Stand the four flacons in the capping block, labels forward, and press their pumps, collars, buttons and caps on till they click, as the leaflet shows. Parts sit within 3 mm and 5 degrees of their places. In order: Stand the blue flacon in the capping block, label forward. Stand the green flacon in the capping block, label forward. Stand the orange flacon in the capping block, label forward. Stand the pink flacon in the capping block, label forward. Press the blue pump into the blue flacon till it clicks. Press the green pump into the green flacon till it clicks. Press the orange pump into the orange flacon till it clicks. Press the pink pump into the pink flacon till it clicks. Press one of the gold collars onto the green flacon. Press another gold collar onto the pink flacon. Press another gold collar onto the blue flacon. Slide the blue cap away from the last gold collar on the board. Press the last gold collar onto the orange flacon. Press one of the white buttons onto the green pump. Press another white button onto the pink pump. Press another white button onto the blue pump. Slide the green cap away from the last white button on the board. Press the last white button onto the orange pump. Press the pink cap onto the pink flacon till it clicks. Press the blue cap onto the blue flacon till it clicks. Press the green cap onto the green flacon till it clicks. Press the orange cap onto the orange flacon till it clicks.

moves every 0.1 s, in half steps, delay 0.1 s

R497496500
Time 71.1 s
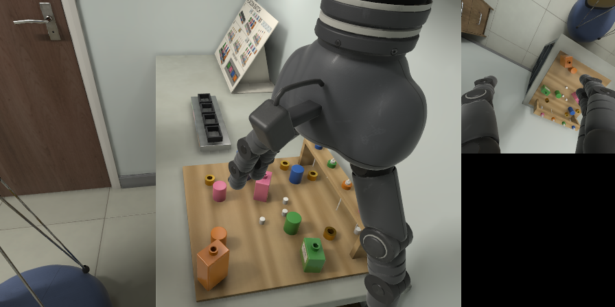C539 R522562295500600500442500581152t500408677i515590678m485590678e434447232

B500502497
B501506488
R494496502 B503512476
B505518464
B506523453
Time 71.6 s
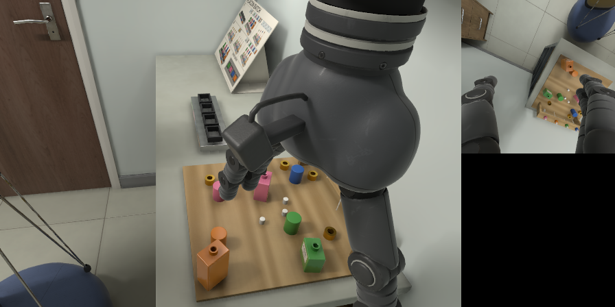C539 R517562288500600500446500584152t500408677i515590678m485590678e428447231

B508527443
B509531435
B510534429
B510536426
B511538422
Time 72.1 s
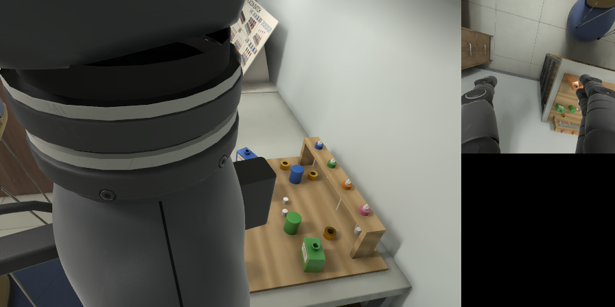C539 R491562264500600500467500595152t500408677i515590678m485590678e394447228

B511538423
B511537424
B510534428
B509531434
B508528442
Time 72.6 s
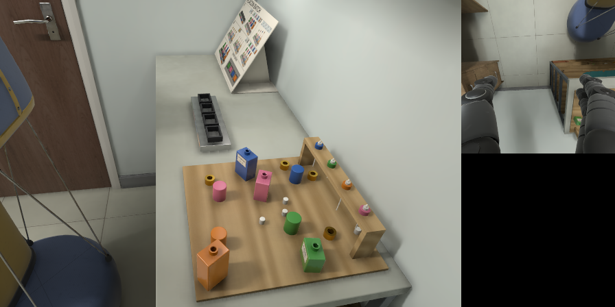C539 R453562244500600500495500600152t500408677i515590678m485590678e349447236

B506524453
B505519463
B503512474
B502506487
hold
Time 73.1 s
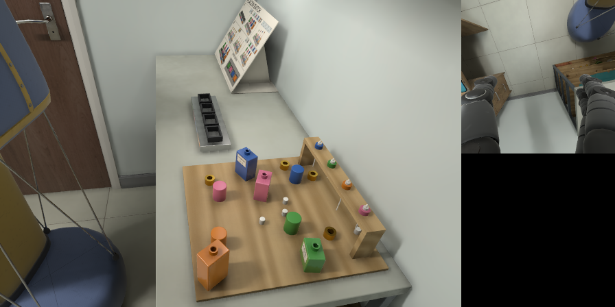C539 R431562238500600500510500600152t500408677i515590678m485590678e324447247

hold
R498496504
hold
hold
hold
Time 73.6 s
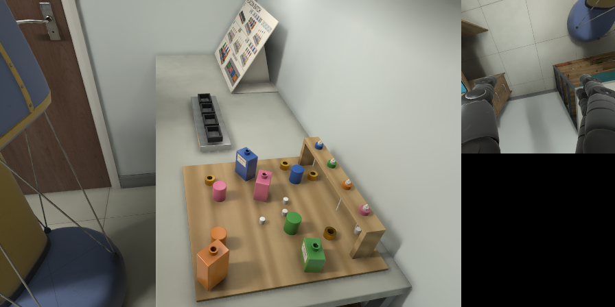C539 R431562237500600500510500600152t500408677i515590678m485590678e324447248

hold
hold
hold
hold
R495498504
R495500504502500499500
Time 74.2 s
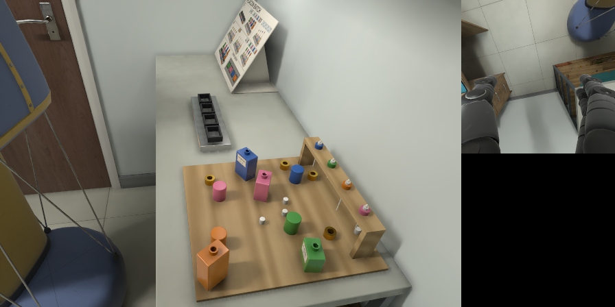C539 R431562237500600500510500600152t500408677i515590678m485590678e324447248

R496502501
R496504501502500499500
R494506502503500497500
R493508504503498497500
R493510504504498499500e490526480
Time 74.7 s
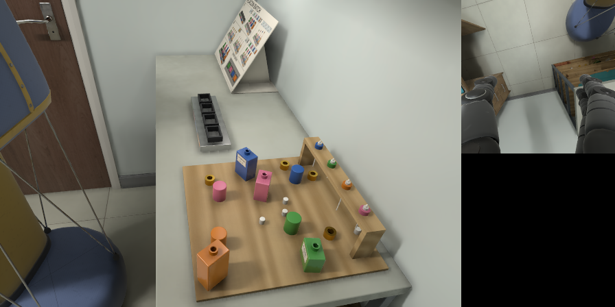C539 R430564237502600502509498600152t500408677i515590678m485590678e322449246

R493512504504500499500
R494512502506500498500
R494512505505498496500
R492516507505498496500e485536476
R492518507507498496500e486542472
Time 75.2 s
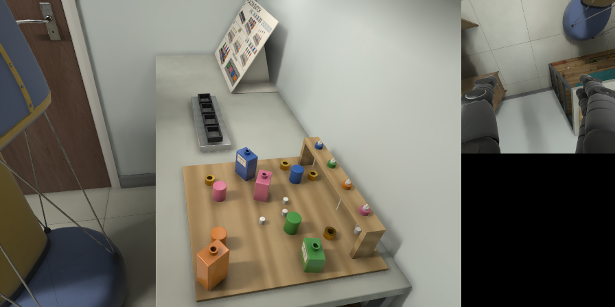C539 R429568238504600507508493599152t500408677i515590678m485590678e318455242

R494520508507498496500e485540473
R495522510507498496500e488540474
R496522514507496496500e488544474
R498524515509496495500e486546475
R498526515509496495500e488548474
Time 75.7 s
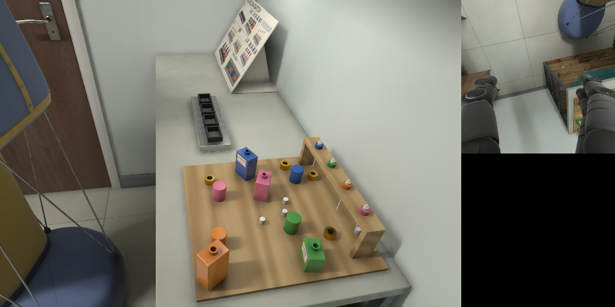C539 R428575240507599514505486599152t500408677i515590678m485590678e314465236

R499528517509496495500e489552472
R500530521509496495500e492554473
R503528524509494495500e492556473
R505528524510494494500e493558474
R508530527510494494500e499560474
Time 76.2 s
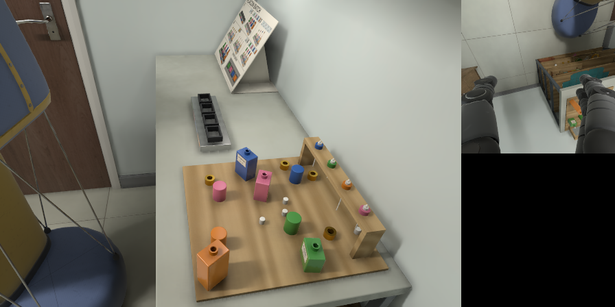C539 R429583245511597523499477597152t500408677i515590678m485590678e310479229

R509530532512492495500e500562473
R510530536510492494500e503566473
R513530539510490494500e504564475
R516530542510490494500e507564475
R518528545512490492500e513564478
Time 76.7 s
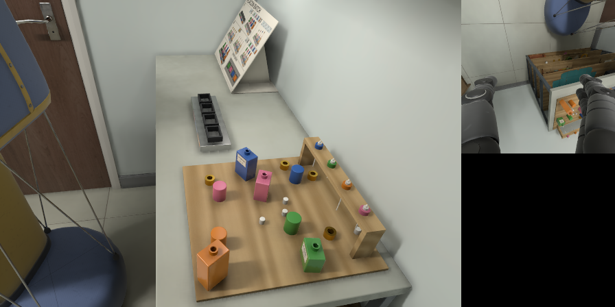C539 R433593254514593534490467594152t500408677i515590678m485590678e310495222

R519526549512488492500e516566478
R521526554510488494500e518564479
R525524555509488492500e524562482
R525522558511486491500e527560485
R526520563511484491500e529558485
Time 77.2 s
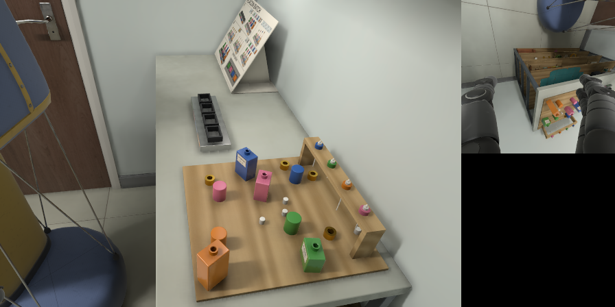C539 R439600268516588545477459588152t500408677i515590678m485590678e316513216

R526516565509484492500e535558485
R528514568509484492500e543558489
R528512571509482492500e546554489
R528510574508482491500e545548490
R528506577508482491500e550546493
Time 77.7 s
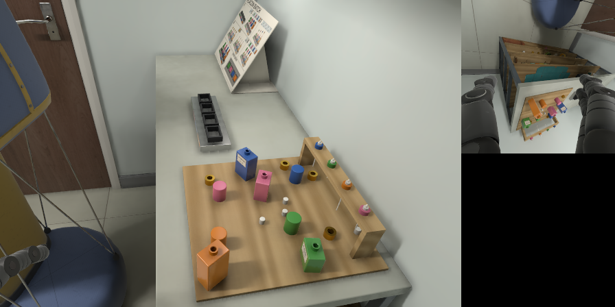C539 R447605286514583555460454580152t500408677i515590678m485590678e327530212

R526504578508480491500
R527500580508480491500
R524498582506480489500e557538498
R523494584506478489500
R522492582505478490500e566524503
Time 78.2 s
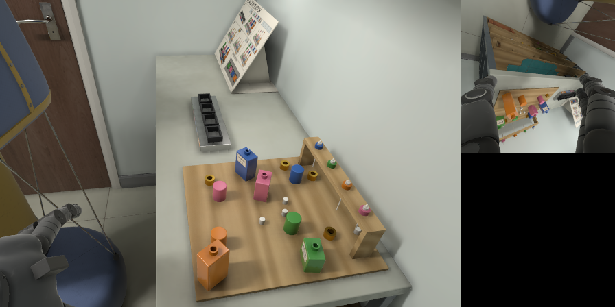C539 R456606310510577563440455566152t500408677i515590678m485590678e347545211

R519492582503478492500e571514505
R520488592502476487500e576514508
R520484602502472487500e588516513
R517482592501474489500e584508514
R509486580501476489500e573502513
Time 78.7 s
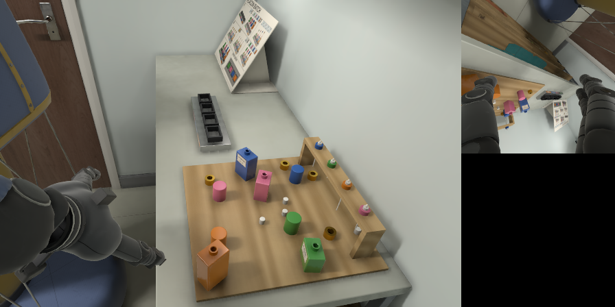C539 R461604329504576565425459552152t500408677i515590678m485590678e364549213

R505484578501476489500e567496516
R504482577499476490500e572490519
R502482575498478491500e572488522
R500482572496478490500e571488523
R497482569495476488500e568478526
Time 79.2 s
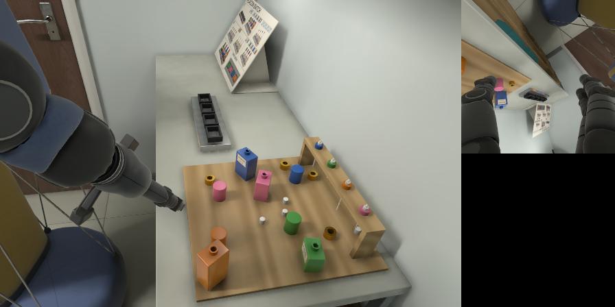C539 R462600350497577564412467534152t500408677i515590678m485590678e386547218

R494484566495476488500e568474526
R493484565496478490500e564472524
R490484562495478491500e562464528
R488486556494478490500e560464532
R488486553492478488500e556464533
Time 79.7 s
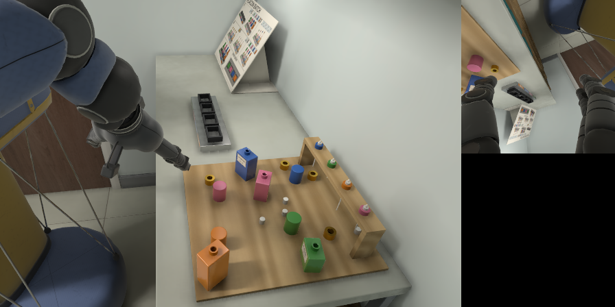C539 R461597367491580559404478515152t500408677i515590678m485590678e406540226

R487490549491478489500e555460532
R486492544491480492500e550454536
R487486540492480491500e543446534
R486490539491480489500e542450535
R485492534489480491500e541450538
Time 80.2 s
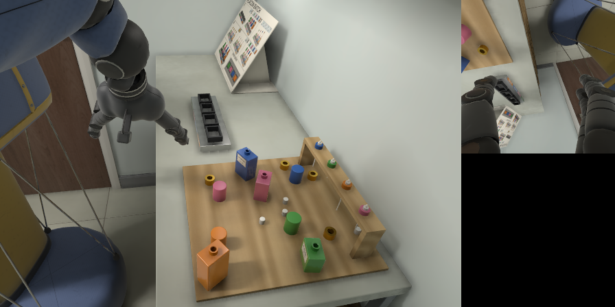C539 R458595378488586550401487497152t500408677i515590678m485590678e422527236

R485494532488482492500e540448539
R487494527489484491500e532450536
R486496523489484491500e527448537
R486496520488484492500e526446536
R489496518488484492500e524446540
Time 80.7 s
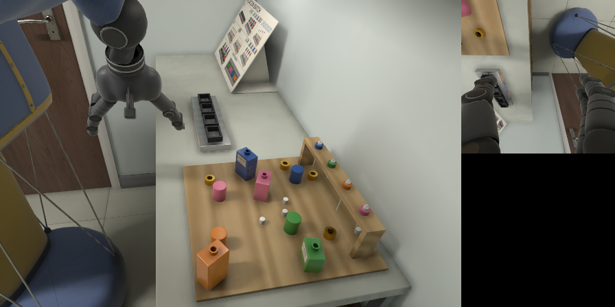C539 R455594385488592538402494482152t500408677i515590678m485590678e433512247

R489496515488484492500e520448538
R489496512488486492500e517450538
R489498509488488492500e513450533
R491498508489488494500e511452533
R492496507489488494500e508454533
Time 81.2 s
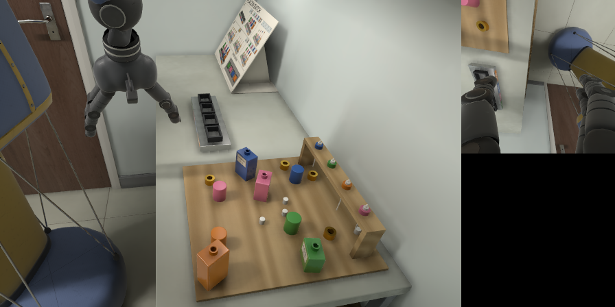C539 R452594388490596526405498469152t500408677i515590678m485590678e440497259

R493498504489488494500e506456532
R494498502489490494500e505456533
R493496501489490494500e504458531
R493498501489490494500e502462530
R496498498490492495500e500464527
